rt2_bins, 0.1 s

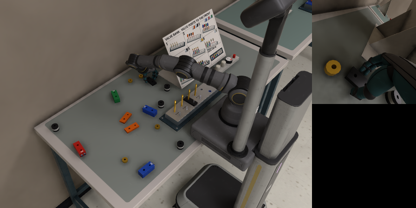R 588 32 14, 0 0 -100, -14 -99 0, 40, tips 13 13 104, 20 65 106, 6 66 105. Base. Camera -356 971 1173, 48 -51 -71, -72 -69 0

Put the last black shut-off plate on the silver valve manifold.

0 128 128 128 128 128 128 151 128 133 128 128 123 128 128 123 128 128 128 128
